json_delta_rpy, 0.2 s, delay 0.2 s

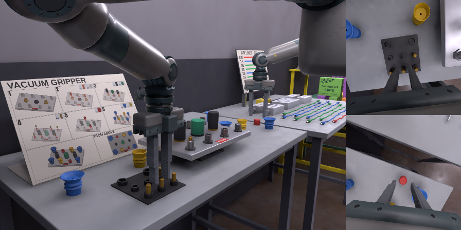R 490 -472 55, 0 0 -100, -98 -21 0, 52. L 353 330 42, 0 0 -100, 1 -100 0, 30. Base. Camera -118 797 340, 66 -72 -21, -74 -68 0

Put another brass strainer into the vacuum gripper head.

{"left": {"position": {"x": 0.1, "y": 0.2, "z": -0.3}}}
